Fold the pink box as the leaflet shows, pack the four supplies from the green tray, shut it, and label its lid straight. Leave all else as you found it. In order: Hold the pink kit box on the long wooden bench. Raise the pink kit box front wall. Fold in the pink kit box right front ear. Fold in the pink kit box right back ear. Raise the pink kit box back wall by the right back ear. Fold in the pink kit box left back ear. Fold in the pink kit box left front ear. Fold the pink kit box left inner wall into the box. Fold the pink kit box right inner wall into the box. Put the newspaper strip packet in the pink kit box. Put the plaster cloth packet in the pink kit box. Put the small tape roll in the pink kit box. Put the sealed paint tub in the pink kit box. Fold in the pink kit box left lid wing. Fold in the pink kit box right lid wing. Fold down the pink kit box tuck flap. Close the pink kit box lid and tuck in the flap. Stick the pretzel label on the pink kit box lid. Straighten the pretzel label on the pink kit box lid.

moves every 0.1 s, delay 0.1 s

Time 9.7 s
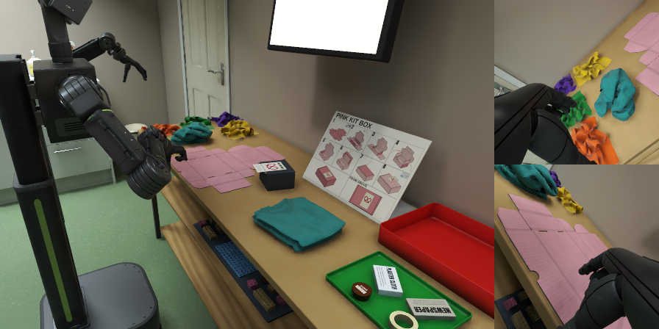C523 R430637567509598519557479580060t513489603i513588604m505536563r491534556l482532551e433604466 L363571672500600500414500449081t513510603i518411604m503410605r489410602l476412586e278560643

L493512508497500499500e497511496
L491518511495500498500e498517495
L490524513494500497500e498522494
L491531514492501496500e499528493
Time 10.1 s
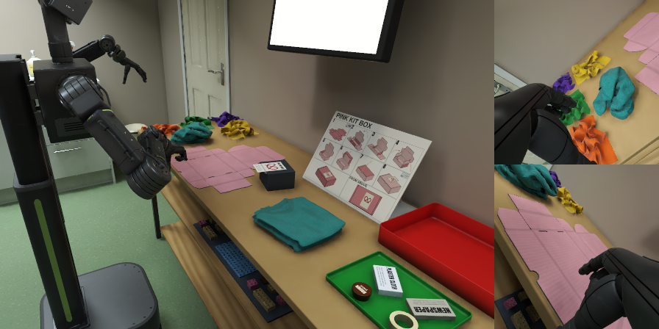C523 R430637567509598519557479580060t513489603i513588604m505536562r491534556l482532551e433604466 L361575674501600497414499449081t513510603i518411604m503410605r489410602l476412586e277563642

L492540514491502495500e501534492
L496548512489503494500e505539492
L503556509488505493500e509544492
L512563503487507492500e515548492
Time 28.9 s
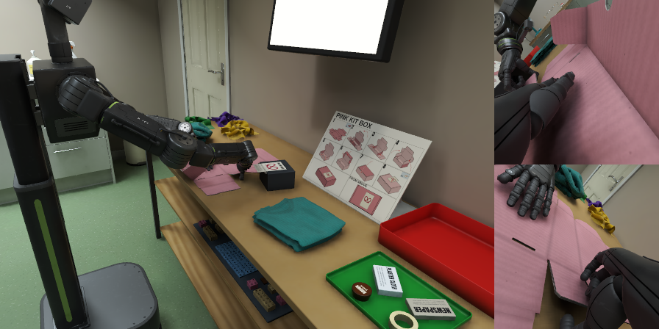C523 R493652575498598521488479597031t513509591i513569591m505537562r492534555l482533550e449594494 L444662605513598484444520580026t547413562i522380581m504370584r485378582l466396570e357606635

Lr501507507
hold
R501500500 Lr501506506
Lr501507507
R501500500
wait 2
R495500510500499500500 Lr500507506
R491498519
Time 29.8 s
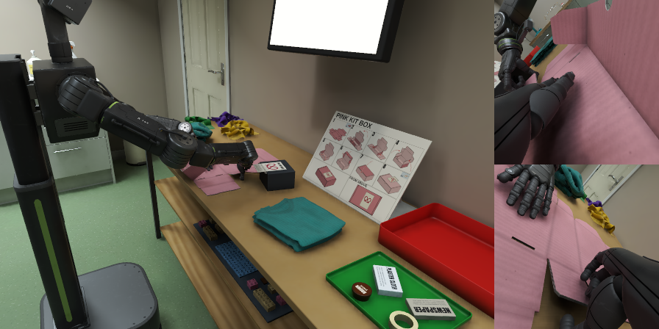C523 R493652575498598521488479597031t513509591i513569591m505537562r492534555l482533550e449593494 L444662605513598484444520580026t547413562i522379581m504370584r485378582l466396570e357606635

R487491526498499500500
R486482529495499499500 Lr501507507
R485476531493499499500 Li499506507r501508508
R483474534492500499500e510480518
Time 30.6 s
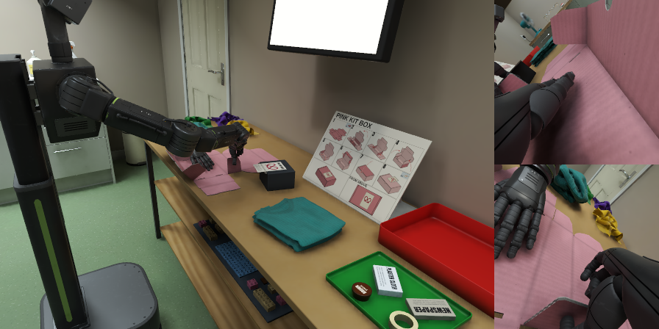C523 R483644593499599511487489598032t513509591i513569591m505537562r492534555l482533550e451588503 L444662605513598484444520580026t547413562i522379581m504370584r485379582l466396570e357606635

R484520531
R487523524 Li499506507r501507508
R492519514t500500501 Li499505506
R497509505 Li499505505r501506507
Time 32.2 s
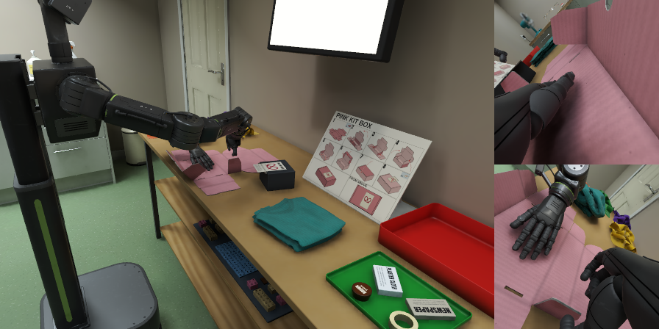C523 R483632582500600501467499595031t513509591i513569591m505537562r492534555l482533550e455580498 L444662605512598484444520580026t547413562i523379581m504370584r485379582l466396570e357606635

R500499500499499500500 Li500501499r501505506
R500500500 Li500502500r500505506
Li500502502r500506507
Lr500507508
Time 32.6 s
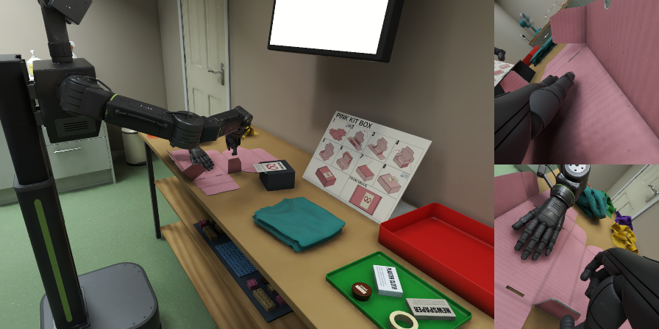C523 R483631582500600500466500594031t513509591i513569591m505537562r492534555l482533550e455579498 L444662605512598485444520580027t547413562i523379578m504369583r485377581l466396570e357606635

Rt500496504i500506502m500501504r500500501 Li500502503m505530523
Rt501486508i501519504m499510520r499501513l500499503 Lr500508508
Rt501475507i503532501m498539534r497520536l499505524 Li499503503r500507508
Rt500468498i505530497m498566525r495555538l495533537 Li499503504
Rt499473491i504519495m499564507r498569520l492567520 Lr501508508
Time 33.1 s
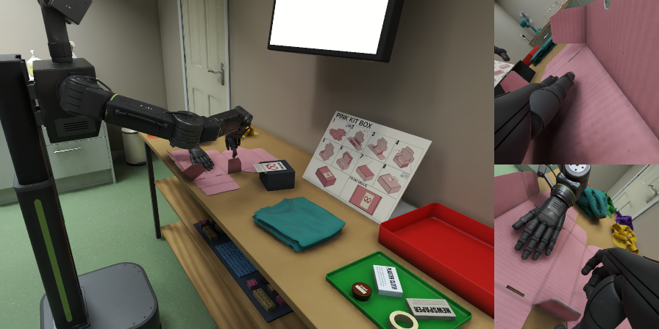C523 R483631582500600500466500594059t514496599i513588596m504547584r491535571l483532557e455579499 L444662605513598485444520580027t547413562i523379579m504369583r485377581l466396570e356606635

Ri503510495r500557498l492564499
Ri501505498l497538485 Li500503504
Rt500498497r501512493l501511490
Rt500502502i500498503m501497503r501498502l503496504 Li500504505r500508508
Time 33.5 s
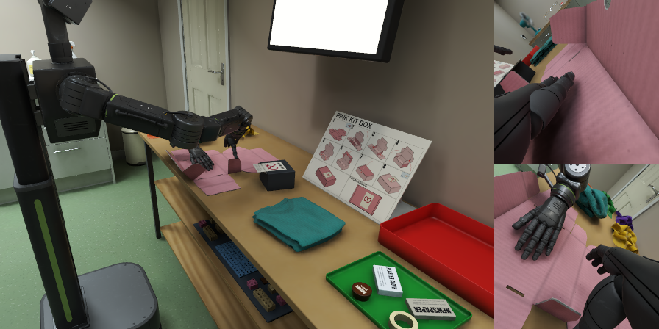C523 R483631582500600500466500594081t513469590i518609590m503610592r489606591l474599577e455579499 L444662605513598485444520580027t547413562i522379580m504369583r485378581l466396570e356606635

R499501500500500501500t500508506i500491506m501490507r500490508l502491508 Li500503504
R499503500500499501500t500511509i500486510m500487509r500489509l501491508 Li500504504r500509508
R499504500t500510507i500487509m500487508r500488508l500490508 Li500504505
R500505500499498501500t500507504i500489507m500488507r500488506l500490506
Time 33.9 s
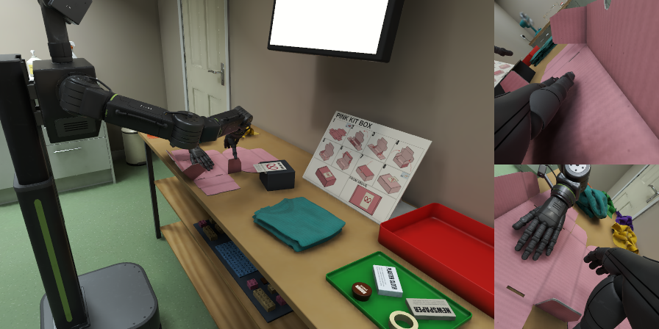C523 R483631582500600500466500594081t513475595i518602596m504602598r489601596l476592583e455580499 L444662605513598485444520580027t547413562i522379580m504369583r485378581l466396570e357606635

R499505501t500505503i500488506m500488505r500487504l500489506 Lr501508508
R499505501499498502500t500505503i500488504m500489503r500489502l501493504 Li500505505r501507508
R499505501t500506503i500489502m500490501r500490501l501495502
R500505500500498502500t500508503i500491501m500489500r500488500l500492502 Li500505506r501508509
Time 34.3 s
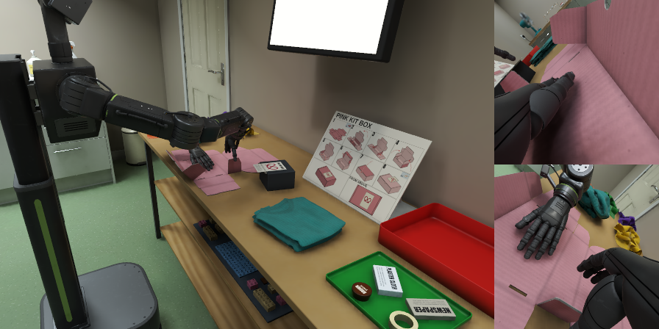C523 R483633582499600499464500593081t513484601i518587604m503587605r489586602l476581590e455580500 L444662605512598484444520580027t547413562i523379580m504369583r485378581l466396570e357606635

R500505500t500511503i500490500m500488500r500488500 Lr501509509
R500506500500498501500t500511502i500488500m500488500r500490500l499495500
R499506500499498501500t500510501i500495500m500495500 Li500504505r500509509
R499505500t500512500i500495500m500496500r500497500l500500499
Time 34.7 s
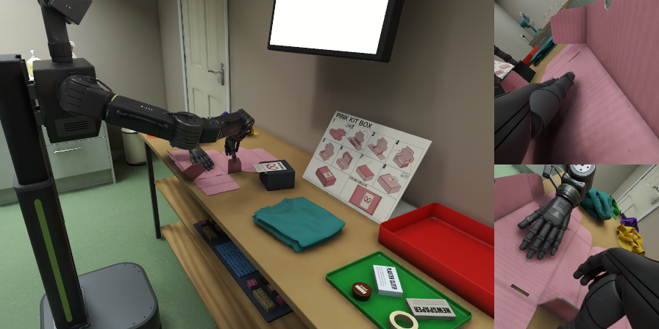C523 R483635582497600499463500593066t513495604i518573605m503573605r490572602l477571593e454581501 L444662605512598484444520580026t547413562i523379581m504369584r485378582l466396570e357606635

R499505500499499501500t500512500 Li500505505
R500505500500499501500t500511501i500492500m500495500
R500504500500499501500t500501500i500499500m500499500
Rt500503500i500499500m500499500 Lr501509509
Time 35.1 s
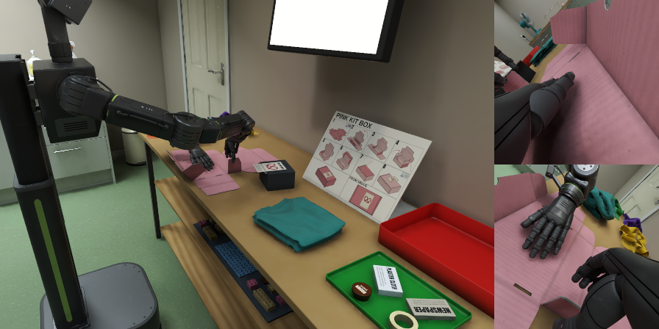C523 R482636582496600498461500592047t513509605i518568605m504569605r490569602l477571592e454582503 L444662605513598484444520580026t547413562i523379581m504369584r485378582l466396570e357606635

Rt500500499i500502500m500501500 Li499506506
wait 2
Ri500501500
R500501500t500503500i500497500m500497500r500497500l500498500 Li500506506r500510509
R500506500t500506500i500495500m500495500r500495500l500496500
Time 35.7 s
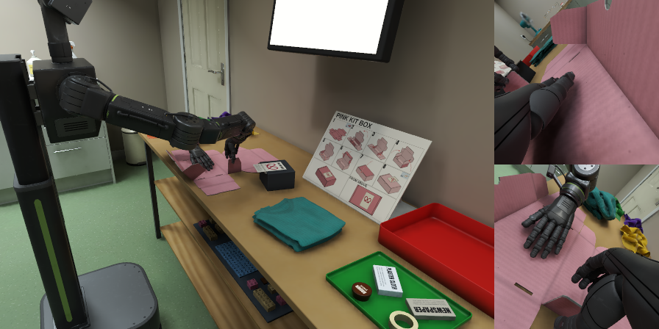C523 R482637582496600498461500592045t513510604i518568605m504568605r490569602l477571592e454582503 L444662605513598484444520580026t547413562i522379581m504370584r485378582l466396570e357606635

R500511500m500495500r500495500l500496500 Li500506507
R500511500t500504500i500495500m500495500r500495500l500496500 Li500507507r501509509
Rt500503500i500495500m500495500r500495500l500496500 Li500506507r501510509
Rt500503500i500495500m500495500r500495500l500496500
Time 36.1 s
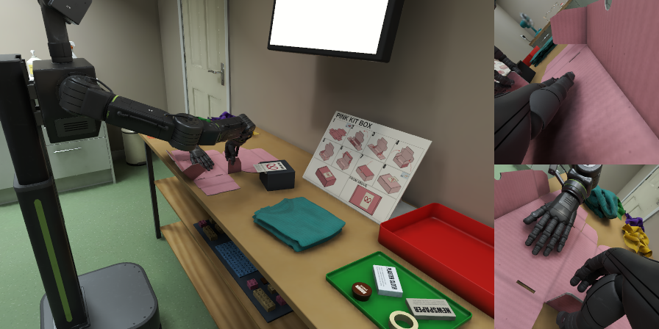C523 R482639582495600498461500592034t513516604i518562605m504562605r490563602l477566592e453583504 L444662605513598484444520580026t547413562i522379581m504370584r485379582l466396570e357606635

Rt500503500i500495500m500495500r500495500l500496500 Lr501509509
Rt500503500i500495500m500495500r500495500l500496500 Li500506506
Rt500504500i500495500m500495500r500495500l500495500
Ri500495500m500495500r500495500l500495500
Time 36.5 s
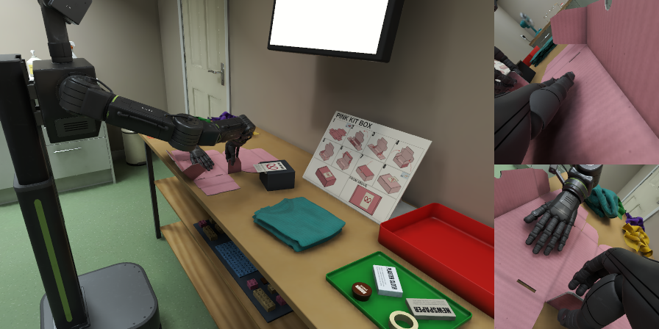C523 R482640582496600498461500592024t513519604i518556605m504556605r490557602l477561592e453583504 L444662605513598484444520580026t547413562i523379581m504370584r485379582l466396570e357606635

Rt500504500i500495500m500495500r500495500l500495500
Rt499504500i500495500m500495500r500495500l500494500
Rt499504500i500494500m500495500r500495500l500494500
Rt500504500i500494500m500495500r500495500l500494500 Li499507506
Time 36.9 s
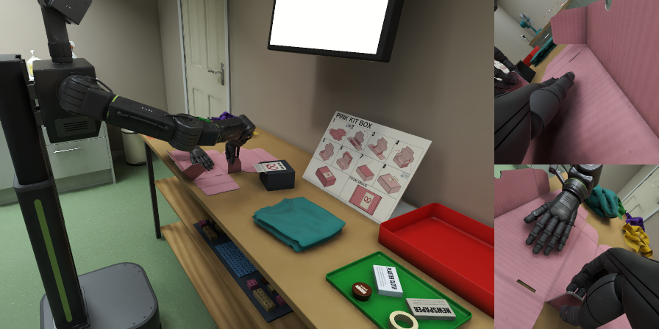C523 R482640582496600498461500592013t513524604i518550606m504550605r490550602l476554592e453583504 L444662605513598484444520580026t547413562i523379581m504370584r485379582l466396570e357606635

Rt500504500i500494500m500495500r500495500l500494500
Rt500504500i500495500m500495500r500495500l501494500 Lr500509509
Rt500504500m500496500r500495500l501495500 Li499507507
Rt500504500r500497500
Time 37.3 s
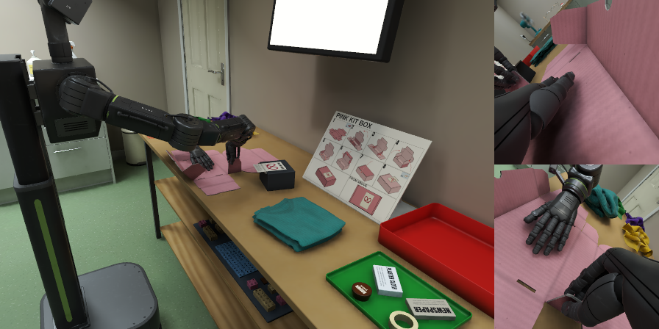C523 R482640582496600498461500592003t513528604i518543606m504544606r490544602l477546592e453583504 L444662605513598484444520580026t547413562i522380581m504370584r485378582l466396570e357606635

Rt501507498i500495498m500498499r500495500l500495500
Rt502519492i499489495m500495497r500497499l500495500 Li500507507
Rt504530485i498485492m500492495r501495498
Rt504531484i498486493r501494497
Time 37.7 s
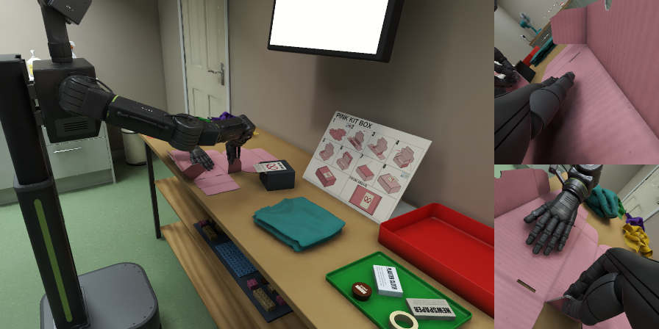C523 R482640582496600498461500592000t512529604i518539604m503541605r489542603l477541592e453583504 L444662605513598484444520580026t547413562i522380581m504370584r485378582l466396570e357606635

Rt505533483i497485492m501492496r501495498l501498499
Li500507508
hold
R496499498500498499500t505532483r501494497
R488499494501496497500 Li500506507
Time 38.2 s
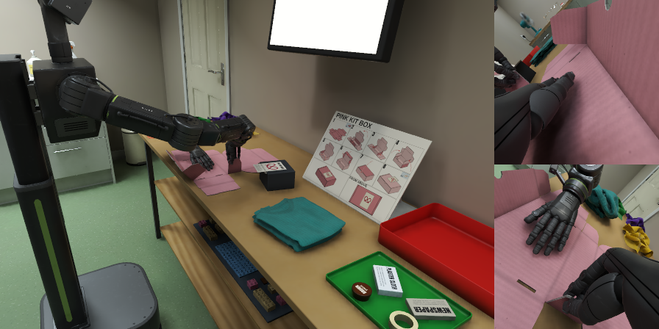C523 R482640582496600498460500592000t512530604i518539604m502541605r489542603l476540592e453583504 L444662605513598484444520580026t547413562i523379581m504370584r485378582l466396570e357606635

R482499491503493494500
R477501488504492493500 Lr501509508
R475504487504491492500e499503470
R474508488504491492500l499500500e498503472 Li499506507
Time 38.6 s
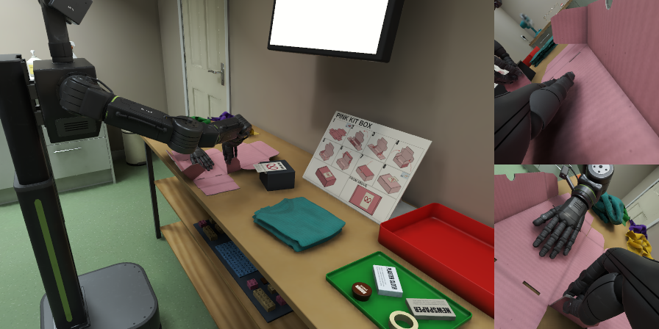C523 R479639580501600501455500589000t512530604i518539605m502540604r489540602l477540592e453584498 L444662605513598484444520581026t547413562i523379581m504370584r486378582l466396570e356606635

R474511488505490491500 Li498507507
R475515489506491491500i497484491m502494497l500499500 Li498506506r499509509
R477519488506492490500 Li497506506
R480522489506493490500 Lm503529521r499509509
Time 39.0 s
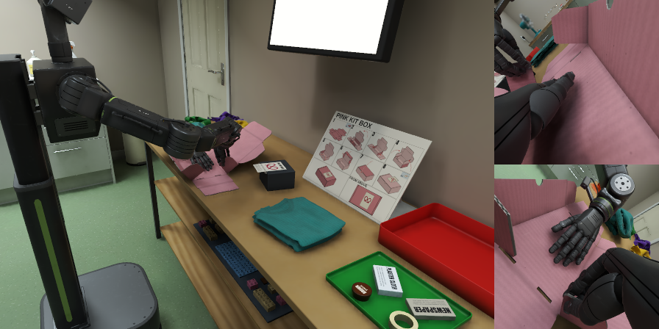C523 R472641577511599507446500584000t511530604i518540605m503540604r489539601l477539592e453585489 L444662605513598484445520581026t547413562i524379581m505370584r486379582l466396570e357606635

R483525491506494491500 Lr498508508
R488526494505496494500 Lm503529521
R492527496503498496500 Li498506506
R496526497 Lm503529521
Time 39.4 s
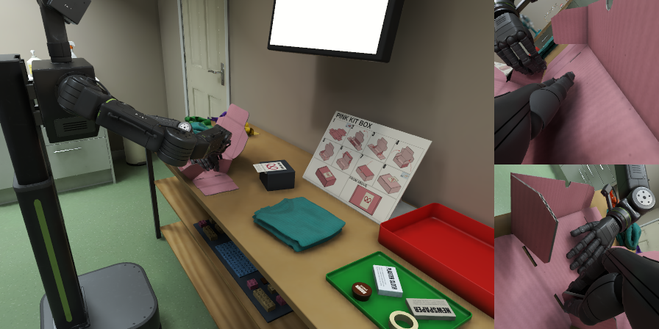C523 R467646574521596515441500581000t511531604i518540605m504540604r489539601l477539592e451588483 L444662604513598484445520581025t547413562i523380582m504370585r485379582l466396570e357606635

R499522498i497482490m500495498r501497499
R501516499 Lr499507507
hold
Rt504530484i497482491m501492496 Lr500507507
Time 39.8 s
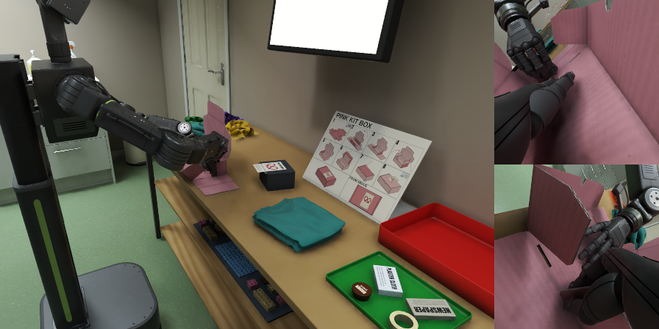C523 R466651574523596517440500580000t512531604i518541605m503540604r489540602l477539592e449590482 L444662604513598484445520581025t547413562i522380582m503371585r485379583l466396570e357606635

Li499506505
hold
Li499505505r500506507
Rt507539475i497477486m499490494r502495498 L499507502506502506500i499507507
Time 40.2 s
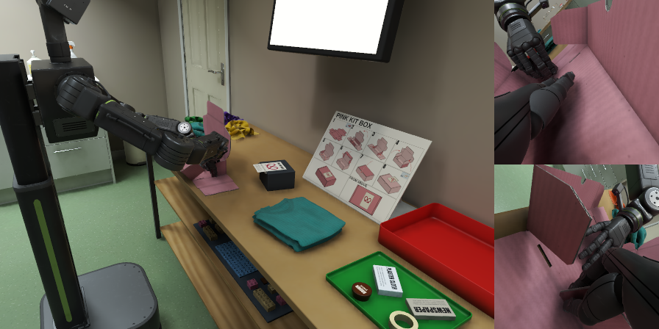C523 R466651574523596517440500580000t512531604i518540605m506540604r489539602l477539592e449590482 L444662604513598484444520581025t547413562i522380581m503370585r485379583l466396570e357606635

Rt507542471i496475484m499489493r502494497l500499499 L502491502506504506500i499506507r500506506
Rt508542470 L502474502506505506500
Rr501495497 L497460504506504506500i500504504r501504503
L486452506505501505500i501497497m503522513r500498497
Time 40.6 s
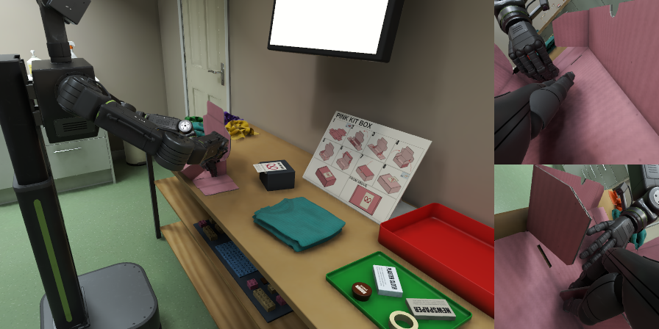C523 R466651574523596517440500580000t512531604i518540605m503540604r490539602l477539591e449590482 L444659604511598486446518582019t547413562i521385587m505378592r485385589l466396570e358605636

L473448508503496503500i501494494m501508505r500493492e473477532
L465450508501491502500m498482489r500492491
L462457505500487502500m497475483
L467466500498484503500m497479484
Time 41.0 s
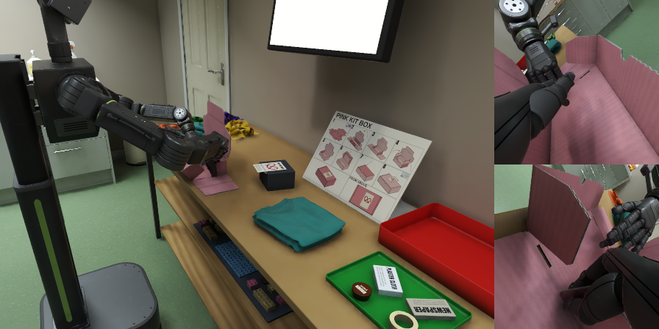C523 R466651574523596517440500580000t513531604i518540605m503540604r489539601l478539591e449590482 L438644607508599490444513582014t547413562i522380583m507393603r485383587l466396570e352598644

L475475494498481503500m498490490
L484482488497478504500m499496495
L490488484496477504500
L493491482496476504500m500499499
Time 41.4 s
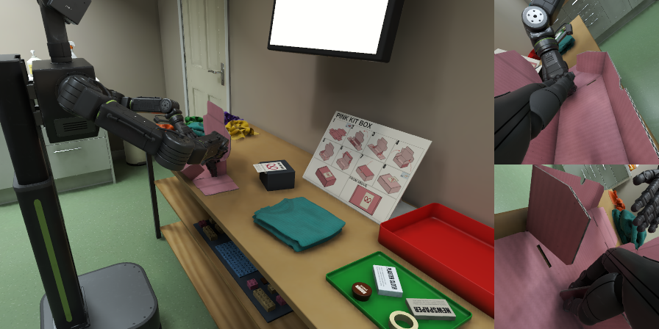C523 R466651574523596517440500580000t513531604i518540605m503540604r489539601l478539591e449590482 L429634606507599490429512569024t546413562i522380582m504372587r486381586l466396570e341594650

L494492481496476504500
L495492481496475503500
L495492481496475503500
L496492481496475503500
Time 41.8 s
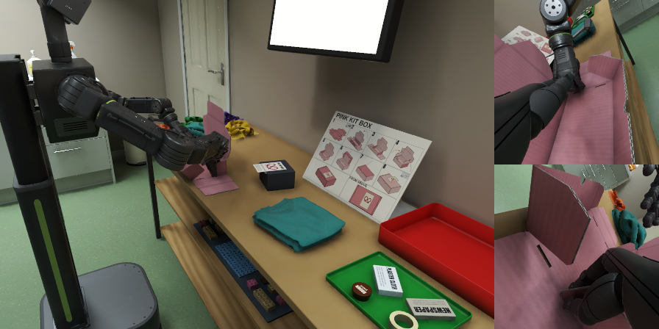C523 R466651574523596517440500580000t513531604i518540605m503540604r489539601l478539591e449590482 L427632600506599488413511548025t546413562i522380582m504371586r486381585l466396570e338596649

L496492481496475504500
L496493484497478503500
L498495489498485502500
hold
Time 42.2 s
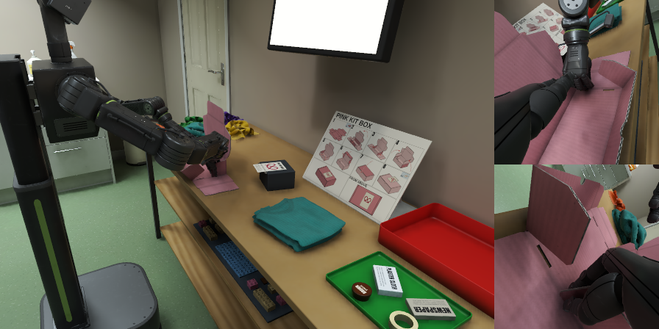C523 R466651574523596517440500580000t513531604i518540605m503540604r489539601l478539591e449590482 L425629594506599486403509524025t546413562i522380582m504371586r486381585l466396570e338600646

hold
hold
hold
hold
hold
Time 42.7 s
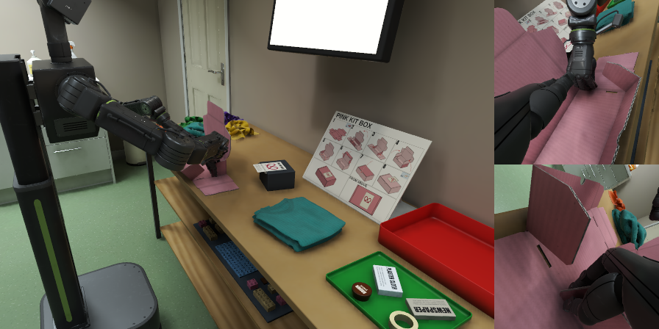C523 R466651574523596517440500580000t513531604i518540605m503540604r489539601l478539591e449590482 L425628593506599485402509517025t546413562i522380582m504371586r486381585l466396570e338602645

hold
L502502500
hold
L502502501
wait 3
Lr500501500l500499499
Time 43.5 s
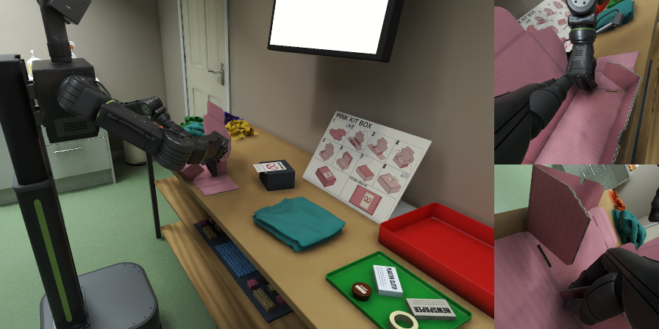C523 R466651574523596517440500580000t513531604i518540605m503540604r489539601l478539591e449590482 L425629593506599485402509517025t546413562i522380582m504371586r486381585l466396570e339602645

Lt505503502i499502502m500502503
Lt518520513i496510510m499524516r500509507l500502502
Lt516545528i493520517m499568515r502546514l503525517
Lt494567538i493526518m501586482r505576491l511559511
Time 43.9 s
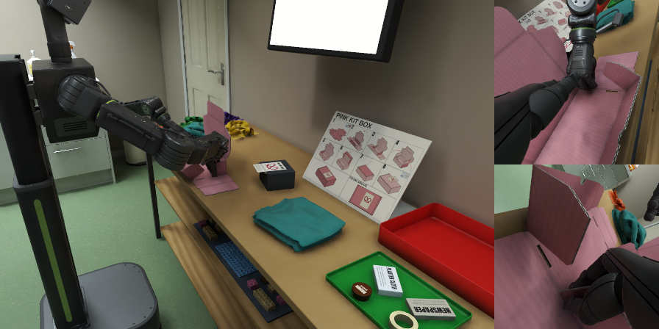C523 R466651574523596517440500580000t513531604i518540605m503540604r489539601l478539591e449590482 L425629593506599485402509517025t558423569i520385588m503386598r486388593l466397572e338602645

Lt456577530i495522512m502562462r505569463l515566483
Lt452556515i497513506m502526465r503537457l511545467
Lt468532502r501509476l507515469
Lt489514497m500502494
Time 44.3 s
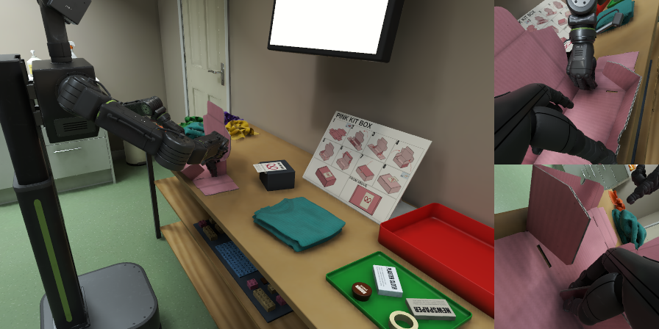C523 R466651574523596517440500580000t513531604i518540605m503540604r489539601l478539591e449590482 L425629593506599485402509517053t522502606i513410603m505463567r491466563l481467559e338602645

Lt494506498m500500496r500500495l501499495
Lt495502499l501500498
Lr500499497
hold
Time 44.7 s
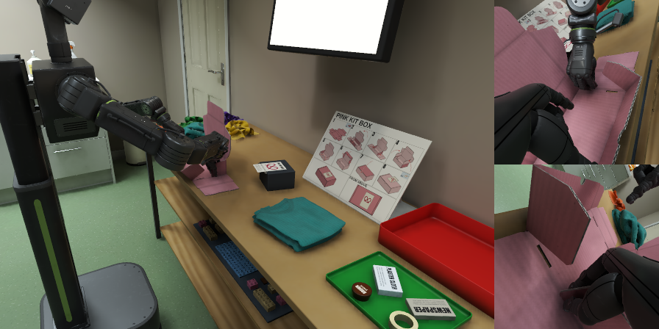C523 R466651574523596517440500580000t513531604i518540605m503540604r489539601l478539591e449590482 L425629593506599485402509517061t513510603i513411604m505463562r492467556l482467550e338602645

L501501499t499495501i500506501
L500507498500498499500t500490499i500512497
L499516496501495498500t500487494i500516490
L498524494501492497500t500486488i500512487
L498528493502490496500t500486493i500508498r500500499
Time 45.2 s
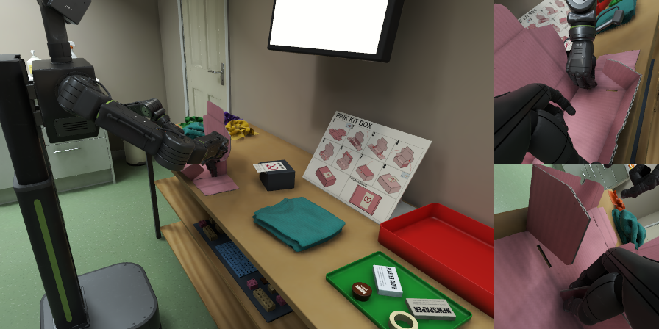C523 R466651574523596517440500580000t513531604i518540605m503540604r489539601l478539591e449590482 L425631593508599486402510515040t513498601i513427598m505463562r492466556l482468550e338603644

L498529493502490495500t499501498i500499499
L498529493503490495500t500500496i500500497
L500527494502491496500t500494499i501508497m500500499l500499500
L503523496502492496500t500502499i500499499m501500500
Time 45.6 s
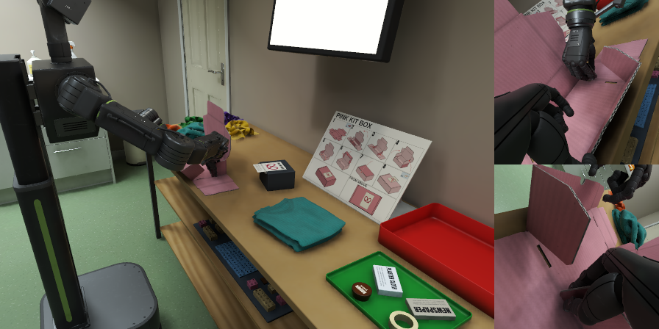C523 R466651574523596517440500580000t513531604i518540605m503540604r489539601l478539591e449590482 L425640591514598489401515504033t513492594i513430593m505463562r492466555l482468550e334609639

L511515501501494497500t500500498i500499499
R502510499500500500500 L519506507501496498500
R502510499502500497500 L524498510t500500497e518497501
R502510499504500494500 L525493512t499500499m499500500
